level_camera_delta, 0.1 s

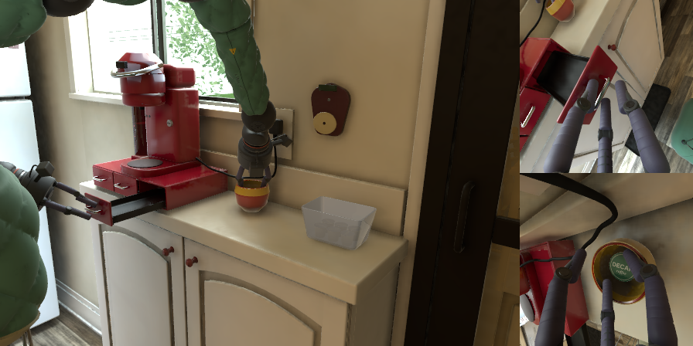R -17 304 1044, -6 79 61, 90 31 -30, 58. L -395 341 896, 87 47 17, 12 12 -98, 27. Camera 381, 0 26 97, 100 -1 0

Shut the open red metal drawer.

R500501500500500500490 L507500508500500500501
